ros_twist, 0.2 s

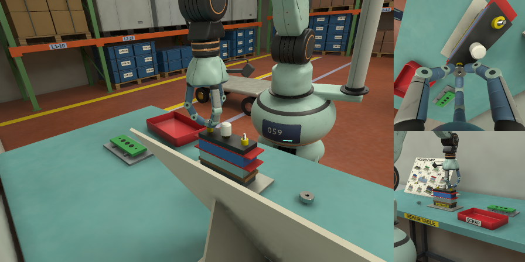R 450 -68 139, 0 0 -100, 99 -12 0, 20, tips 0 -18 145, 16 10 145, -15 9 145. Base. Camera 898 211 357, -74 -52 -42, -55 83 -7

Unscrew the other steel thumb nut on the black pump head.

twist: {linear: {x: 0.000, y: -0.002, z: 0.000}, angular: {x: -0.02, y: 0.03, z: 2.25}}
gripper: {position: 0.016}
thumb: {thumb_x: 0.000, thumb_y: 0.000, thumb_z: 0.000}
index: {index_x: 0.000, index_y: 0.000, index_z: 0.000}
middle: {middle_x: 0.000, middle_y: 0.000, middle_z: 0.000}
cmd_vel: {linear: {x: 0.000, y: 0.000}, angular: {z: 0.00}}
